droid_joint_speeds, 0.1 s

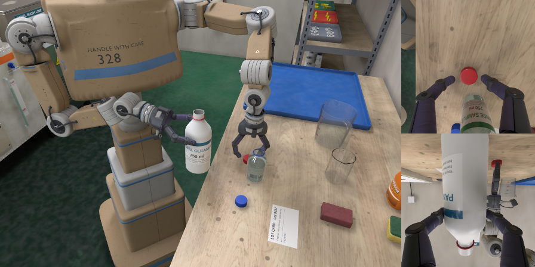R joints 8 -2 -48 111 5 -40 -88, 414 99 165, 71 68 -21, -69 72 0, 69, tips 0 -48 146, 0 37 146. L joints 96 27 -118 77 -67 10 23, 451 282 32, 0 0 -100, 48 88 0, 50, tips 0 33 146, 0 -33 147. Torso joints 587. Camera 1027 -214 690, -70 37 -61, 46 89 1

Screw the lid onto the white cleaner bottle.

[0.00, 0.00, 0.00, 0.00, 0.00, 0.00, 0.00, 0.57, 0.000, 0.000, 0.000, 0.000, 0.000, 0.000, -0.08, -0.03, -0.01, -0.05, 0.06, -0.04, -0.01, 0.68, 0.000, -0.016, 0.000, 0.000, 0.021, 0.000, 0.000]
